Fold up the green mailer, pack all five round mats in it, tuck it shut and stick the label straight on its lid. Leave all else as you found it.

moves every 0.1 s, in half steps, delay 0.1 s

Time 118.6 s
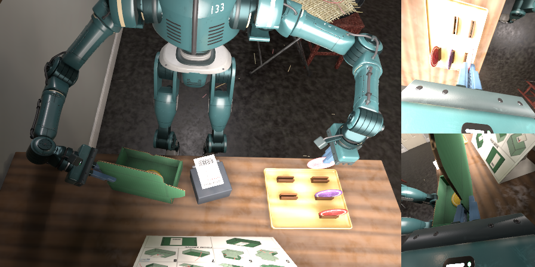C559 R445701323581557488485500401007e392675405 L603692340501600500500500600004e631644409

L392506500488504503500e489508477
L394506501483504503500
L394506501481504502500
L392508500481504502500
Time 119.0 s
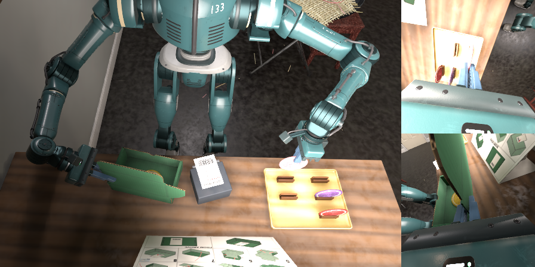C559 R445701323581557488485500401007e392675405 L579693340500599489503511599004e628647403

L394506501480504504500
L394506501480506504500
L394506501481506502500
L392506500481504502500
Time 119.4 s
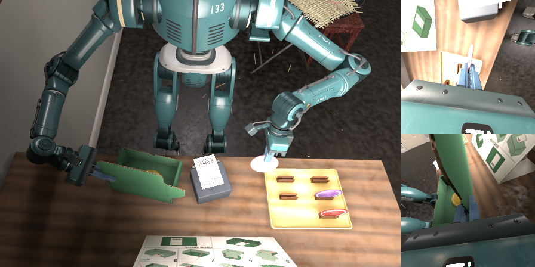C559 R445701323581557488485500401007e392675405 L556695340497597475506525596004e621653394

L394504501481504502500
L394504501481504502500
L394506499481504502500
L394506499481504502500
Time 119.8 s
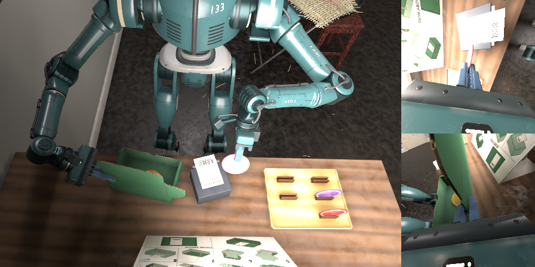C559 R445701323581557488485500401007e392675405 L530696340495591460509540591004e607660382

L394506501481504502500
L393506503481506502500e416518458
L395508504481506502500
L395512506481504502500
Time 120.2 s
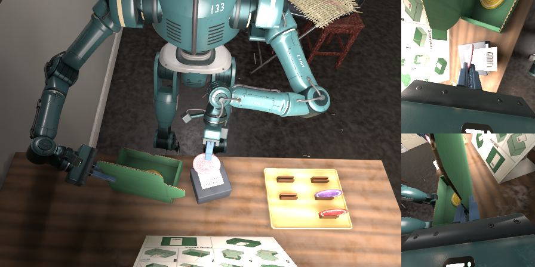C559 R445701323581557488485500401007e392675405 L510697341492586449511551585004e588664373

L397520514481504502500
L397526518480506504500
L399530522480506504500
L401534522481504502500
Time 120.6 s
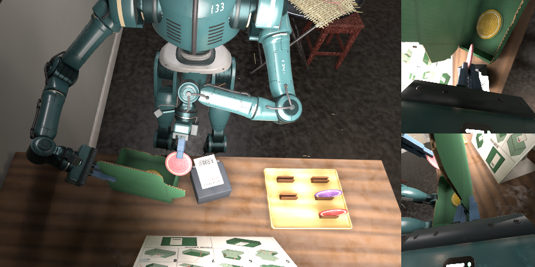C559 R445701323581557488485500401007e392675405 L485703345488576436513565575004e568670370

L404540517481504502500
L413548508481506502500
L435564483487504500500e446516512
L461574460493502501500e469512510
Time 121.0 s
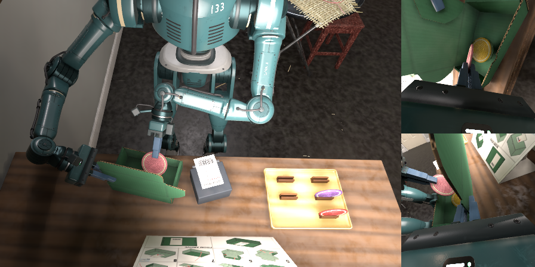C559 R445701323581557488485500401007e392675405 L469713345487569429514573567004e551675373

L482562454
L494540466502502501516
L500520482
L501508494500500500500
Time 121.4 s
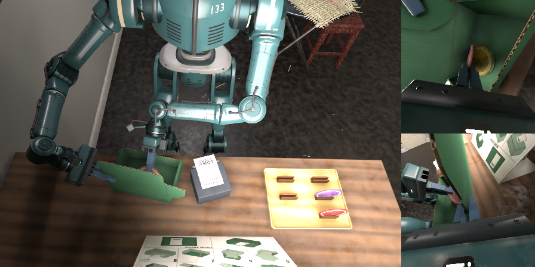C559 R445701323581557488485500401007e392675405 L467723338486568428514573567015e549676374

hold
L502502501503500499500
L504502506515500496500
L504504511529500494500
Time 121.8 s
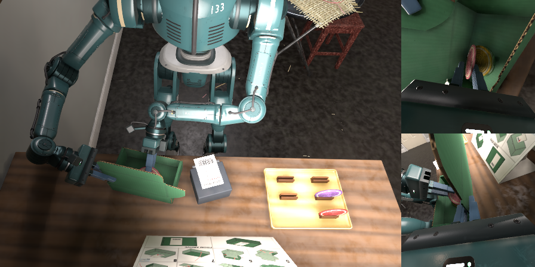C559 R445701323581557488485500401007e392675405 L467723338487571431515570570020e549676374

L504510515536500495500
L504514520536500493500
L504514520536500493500
L503512517536500493500
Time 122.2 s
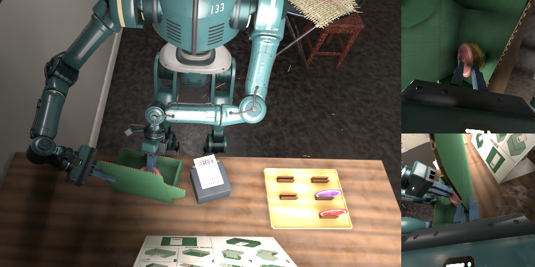C559 R445701323581557488485500401007e392675405 L468726342491588453518548586020e548675374

L502510514536498493500
L501506512534500494500
L501504507522500495500
hold
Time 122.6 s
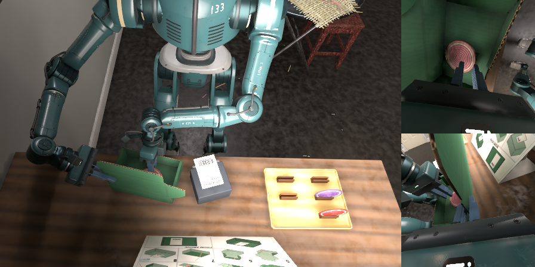C559 R445701323581557488485500401007e392675405 L468727345495597475519526595020e544674374

hold
hold
L507454508497498501504
L520412514497496501500
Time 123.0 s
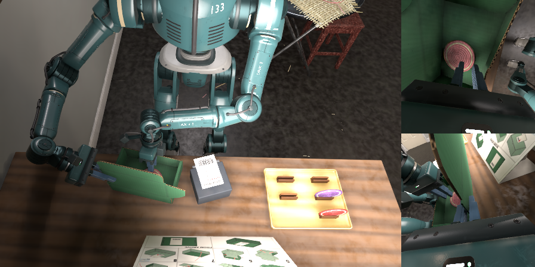C559 R445701323582557488485500401007e392675405 L469721346495596473518527595024e545673373

L548408507497496501500
L575428495498496499500e570476477
L595446485498494499500
L604456480498494499500
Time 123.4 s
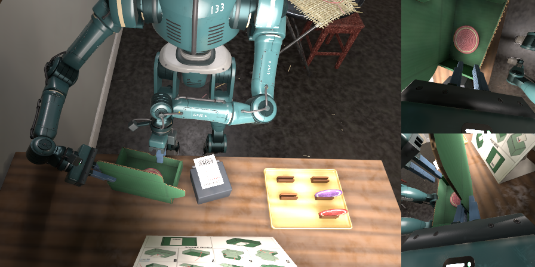C559 R445701323582557488485500401007e392675405 L483707345496596472515529595024e559668369

L609468480498496499500
L610476481498496499500
L613484484498496499500
L612490486498496499500
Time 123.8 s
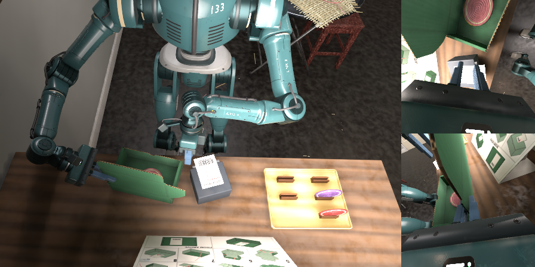C559 R445701323581557488485500401007e392675405 L509701340496595470512530594024e580666371

L614496487498494499500
L613500489498494499500
L612500488497496501500
L613500489498496499500
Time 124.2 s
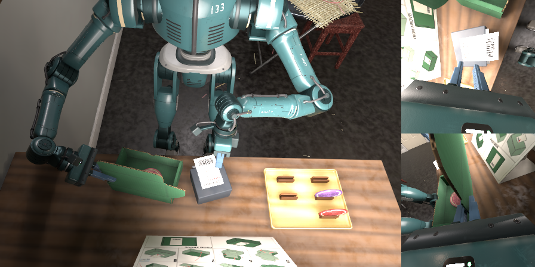C559 R445701323581557488485500401007e392675405 L534701338497595468509532594024e602664380

L613500489496496498500
L611500490496496498500
L612500491498496499500
L612500491497494501500
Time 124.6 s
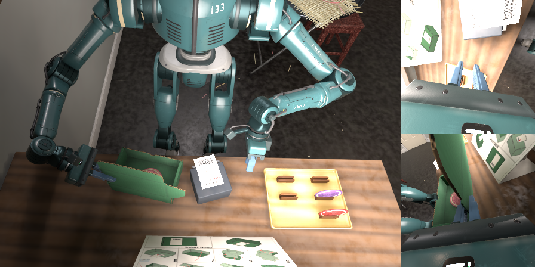C559 R445701323581557488485500401007e392675405 L555701336499594466507534594024e619658394

L612500488497494501500
L613500489498496499500
L613498489498496499500
L612500491497496501500
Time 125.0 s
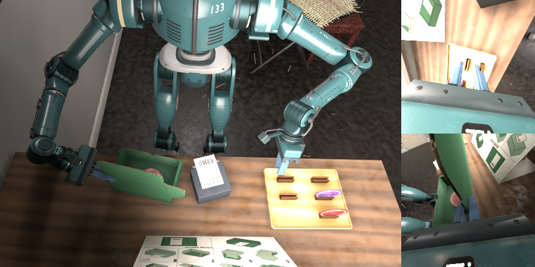C559 R445701323581557488485500401007e392675405 L580701333500594465503535594024e630650409

L611500490496496500500
L611500490496494498500
L613500489
L613500489
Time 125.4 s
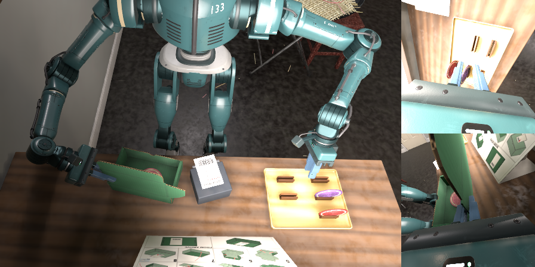C559 R445701323581557488485500401007e392675405 L607701331501593463500537593024e635643419

L613500489498498499500
L604500489
L566500495
L522498499500500500500
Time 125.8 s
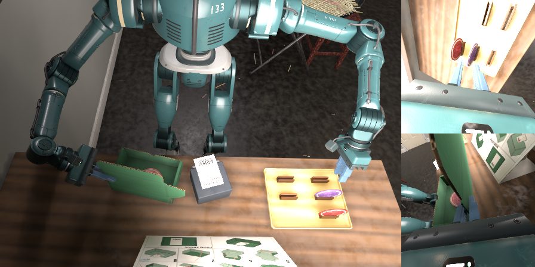C559 R445701323581557488485500401007e392675405 L624701329501592462499538592024e636640423

hold
hold
L498514486515500500500
L496526476530500501500e477540427
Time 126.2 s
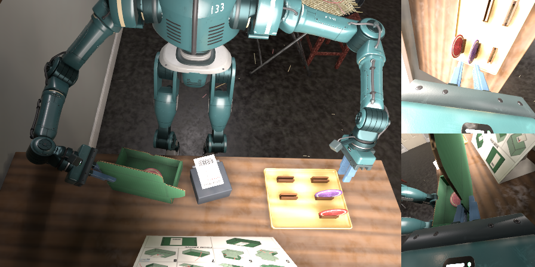C559 R445701323581557487485500401007e392675405 L624703327501595469499531595024e635642421

L493532472535500501500
L493532477536500499500
L495538487536500499500
L498540495533500500500
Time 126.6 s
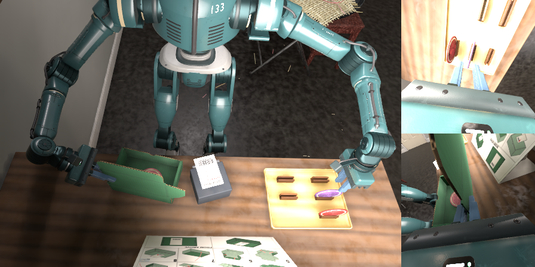C559 R445701323581557488485500401007e392675405 L623710323500600495500505600024e627650403

L500550500521500499500
L500556500507500499476
L500544500
L500522500
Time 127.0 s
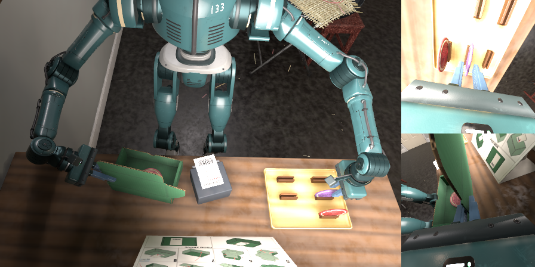C559 R445701323581557488485500401007e392675405 L623720323500600502500498600013e622654397

L500508500
hold
hold
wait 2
L500476500
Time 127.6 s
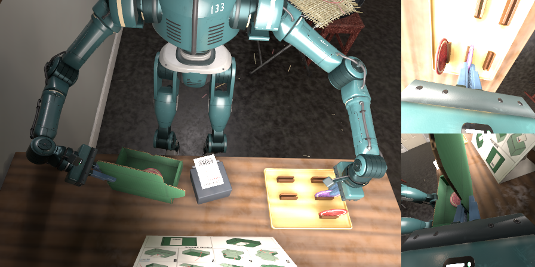C559 R445701323581557488485500401007e392675405 L623720324501600502500498600004e622654397

L500448500
L502418501
L497402501
L480402504
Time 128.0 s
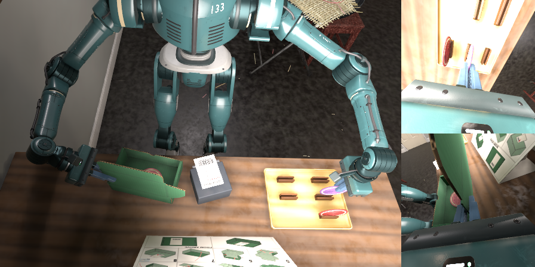C559 R445701323581557488485500401007e392675405 L623702323501600501499499600004e624649398

L455414506
L427446510
L406476513e498494495
L396498515497500501500
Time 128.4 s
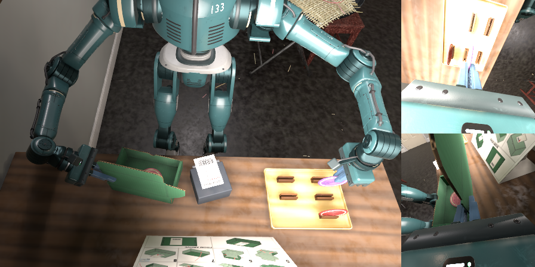C559 R445701323581557488485500401007e392675405 L609692325501600501500499600004e625646397

L394504515492502503500
L393506516488504503500
L394506515483504503500
L392506514481504502500
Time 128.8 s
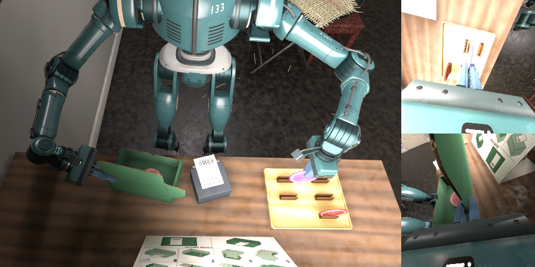C559 R445701323581557488485500401007e392675405 L583693329500599490502510599004e624649397

L394506515483504503500
L394506515483506503500
L394506515480506504500
L394506515481504502500
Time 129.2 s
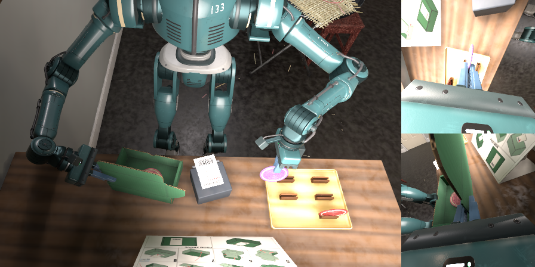C559 R445701323581557488485500401007e392675405 L560694332498597476505524597004e620653393

L394506515481504502500
L394506515481506502500
L393506516481506502500
L394506515481504502500e441522457
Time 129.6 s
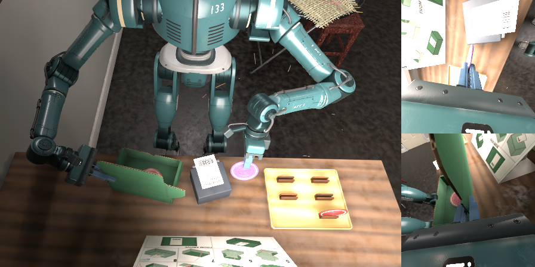C559 R445701323581557488485500401007e392675405 L537696336495593463508537592004e609660384

L394506515481504502500
L394504515481504502500
L396506515481506502500
L396510515481506502500
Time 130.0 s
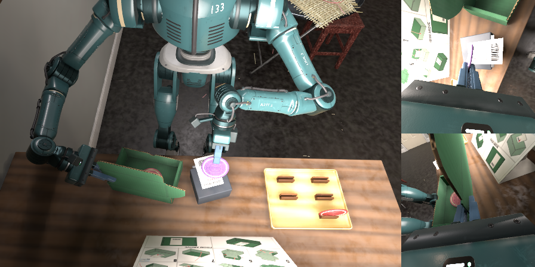C559 R445701323581557488485500401007e392675405 L514697339493587450510550586004e593665375

L395512517481504502500
L398518521481504502500
L399522522481506502500
L399528523481506502500
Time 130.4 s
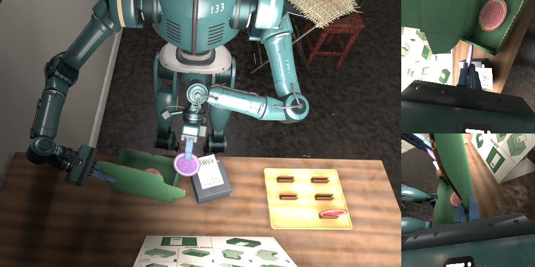C559 R445701323581557488485500401007e392675405 L494700343490580440512560579004e574670371

L400532524481504502500
L403538519480504504500
L410544509481506502500
L430560485487504500500e443514513
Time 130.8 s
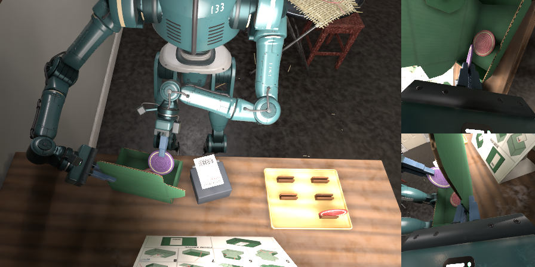C559 R445701323581557488485500401007e392675405 L471710346486569429514572568004e555675373

L456570462493502501500e466510511
L480560458
L492542465502502501516
L498522481
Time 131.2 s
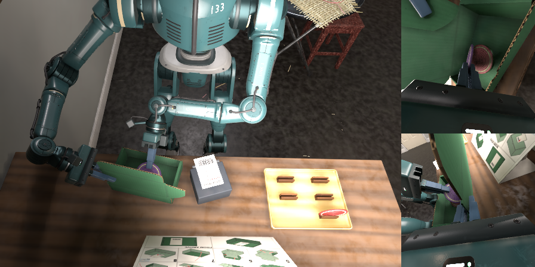C559 R445701323581557488485500401007e392675405 L467721339486568428514573567007e549677375

L502508492500500500500
L503500499
L502500501503500499500
L502504505516500499500
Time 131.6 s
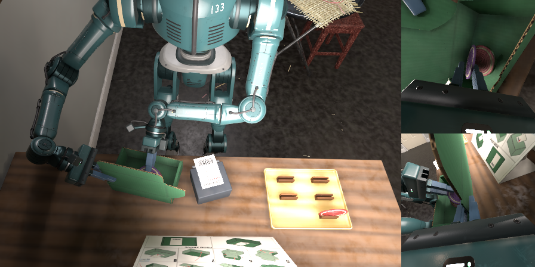C559 R445701323581557488485500401007e392675405 L467722338486569429514573567020e549677375

L504506511529500496500
L506510516535500492500
L504512520536500493500
L502514519536500493500
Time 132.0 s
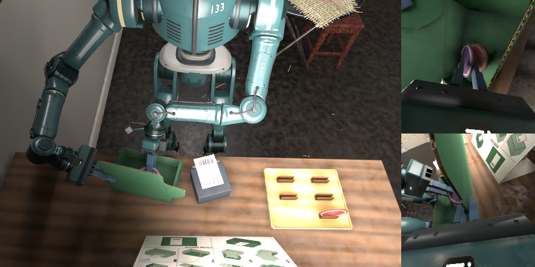C559 R445701323581557488485500401007e392675405 L468724342490586450517551584020e549676375

L503512517536500493500
L502510514536500493500
L501506512534500494500
L501502507522500495500
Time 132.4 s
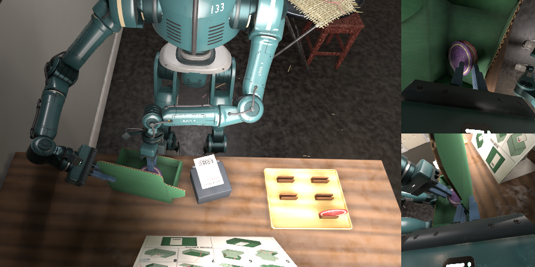C559 R445701323581557488485500401007e392675405 L468726344494596471519530594020e545675375

L501500503
hold
hold
hold
L507458508497498501504
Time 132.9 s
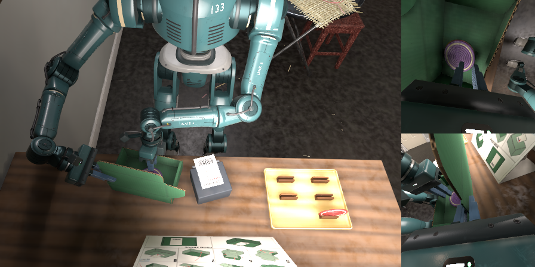C559 R445701323581557488485500401007e392675405 L468726345495597475519526595020e544675374

L520418514497496501500
L546416506497494501500
L571434494498494499500e563478479
L591450485498494499500
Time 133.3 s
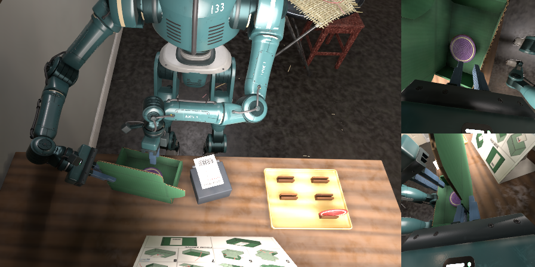C559 R445701323581557488485500401007e392675405 L475712346495596472516528595024e553671371

L598460479498494499500
L601468478498494499500
L601474477498496499500
L603482477498496499500
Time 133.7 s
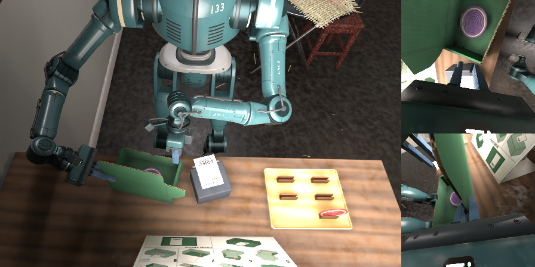C559 R445701323581557488485500401007e392675405 L496703342497596471513529595024e572668370

L605488478498494499500
L603494477498494499500
L604498476498496499500
L603500477498496499500
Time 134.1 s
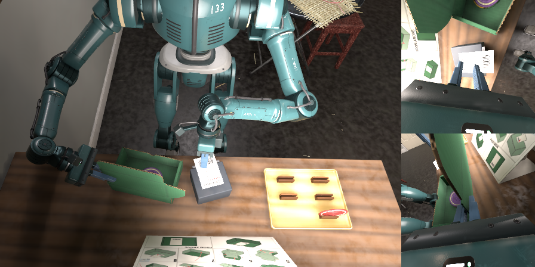C559 R445701323581557488485500401007e392675405 L521701336498595469509531595024e592666376

L603500477497494501500
L603500477496494500500
L605502478498496499500
L603500477498496499500
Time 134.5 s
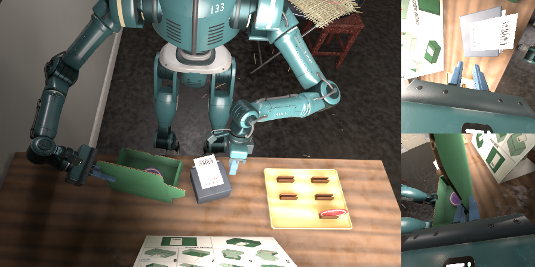C559 R445701323581557488485500401007e392675405 L544701331499594467506533594024e609663386

L604500476498494499500
L603500477498494499500
L603498477498494499500
L606500477496496500500
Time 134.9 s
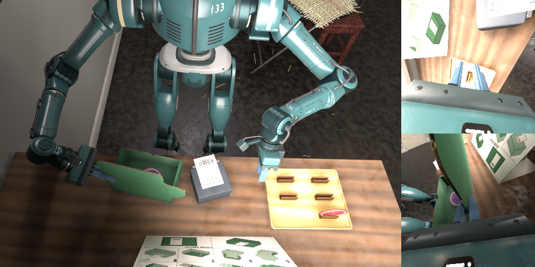C559 R445701323581557488485500401007e392675405 L563701327500594466502534594024e620658396

L603500477496496500500
L603498477498494499500
L603500477498494499500
L603500477
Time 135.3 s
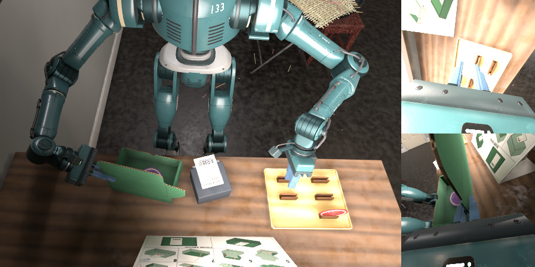C559 R445701323581557488485500401007e392675405 L586701322501593464499536593024e627653405

L605500478497496501500
L605500478498494499500
L603500477498496499500
L603500477
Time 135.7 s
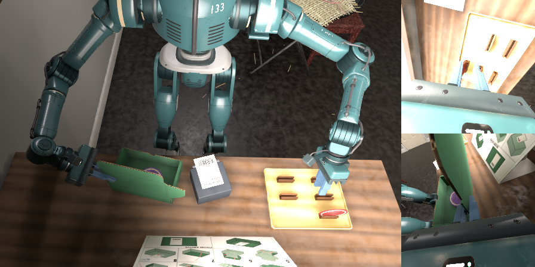C559 R445701323581557488485500401007e392675405 L608701317502593463496537593024e630650409

L596500479e503488499
L561498487
L522498495
hold
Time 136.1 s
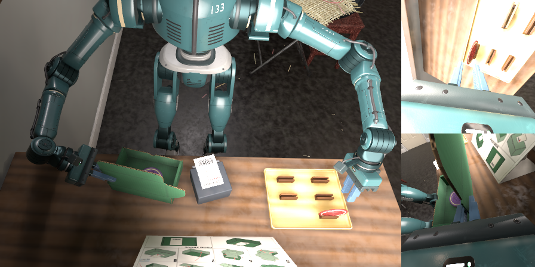C559 R445701323581557488485500401007e392675405 L624701313502593462496538593024e630648409

hold
hold
L498512486513500500500
L497524474529502500500
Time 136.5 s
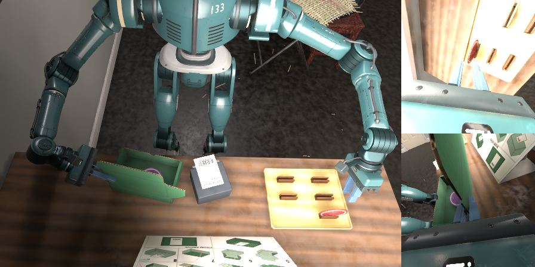C559 R445701323581557488485500401007e392675405 L625701313502593463496537593024e629649406

L492532470537504502500
L494534475537504502500
L496536485536504499500
L496540494533504500500
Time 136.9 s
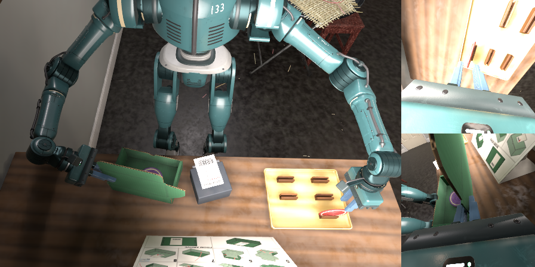C559 R445701323581557488485500401007e392675405 L623709307501600492498508600024e615652386

L496550498521504499500
L500556500507502499476
L504544502
L503522499
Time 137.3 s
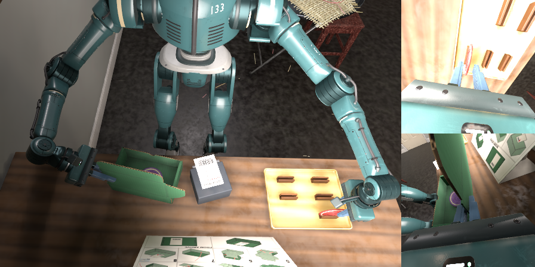C559 R445701323581557488485500401007e392675405 L623719307500600502500498600014e606654379

L499508497
L500504500
hold
hold
L500480500
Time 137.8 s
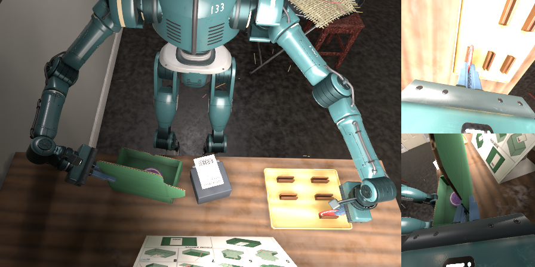C559 R445701323581557488485500401007e392675405 L623720307501600501500499600004e605654378

L500450500
L500418500
L496400503
L479400508
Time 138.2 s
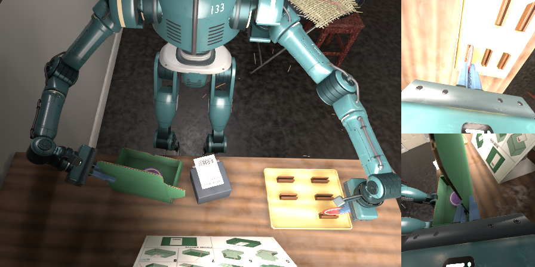C559 R445701323581557488485500401007e392675405 L623708307501600501500499600004e610649380

L456414515
L428446522e524490520
L406478527
L396498529497500501500
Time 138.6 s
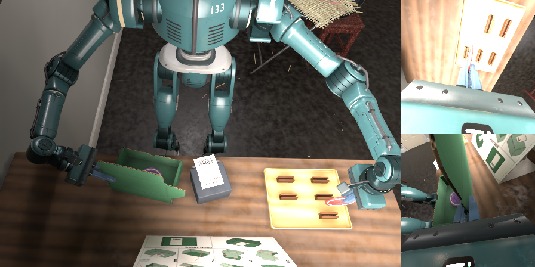C559 R445701323581557488485500401007e392675405 L612692310501600501500499600004e615647385

L394506528492502503500
L393508530488502503500
L393508530485504504500
L392508529483504503500
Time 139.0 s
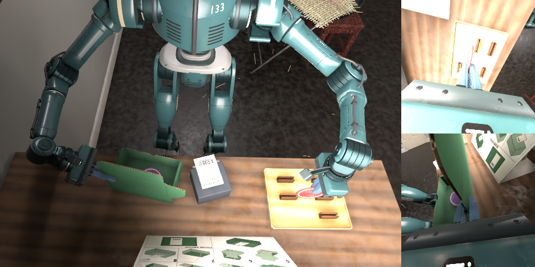C559 R445701323581557488485500401007e392675405 L586693317501600492502508600004e617651389

L392508529480504504500
L392508529480506504500
L394506528483506503500
L394506528483504503500e479516484
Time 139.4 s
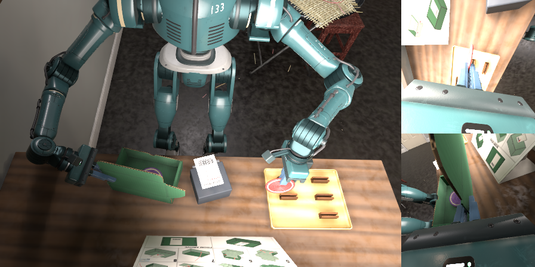C559 R445701323581557488485500401007e392675405 L563694324498598478505522597004e615656389

L394506528481504502500
L396506529481504502500
L396506529481506502500
L396506529481506502500
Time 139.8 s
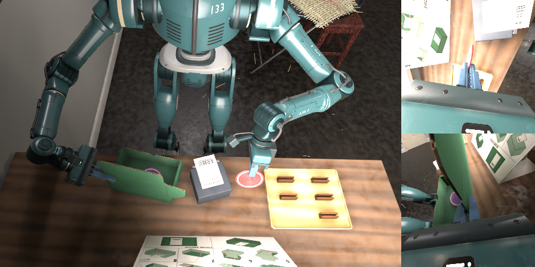C559 R445701323581557488485500401007e392675405 L541695330496593464508536593004e608661383

L395506531481504502500
L394506528480504504500
L394506528481506502500
L396508529481506502500
